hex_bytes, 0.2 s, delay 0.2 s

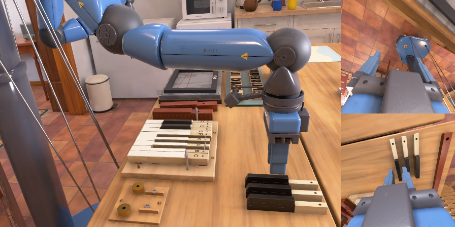R 180 351 472, 0 100 0, -18 0 -98, 24. L -186 284 1236, 0 100 0, 17 0 -99, 94. Base. Camera 1294, -4 43 90, 100 9 0

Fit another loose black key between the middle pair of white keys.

7FF800862800800800BDA800800800800800800000800800800
